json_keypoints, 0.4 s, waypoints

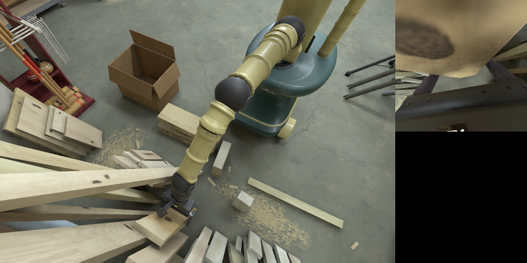R 761 -52 262, 36 1 -93, 5 -100 1, 110. Camera 812 80 1112, -43 -26 -87, -53 85 0
{"arm": {"points": [717.3, -53.4, 374.3, 757.1, 12.9, 261.9, 764.0, -116.9, 262.8]}}

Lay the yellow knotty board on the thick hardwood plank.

{"arm": {"points": [717.3, -53.6, 374.1, 757.8, -6.7, 261.9, 763.5, -96.6, 262.5]}}
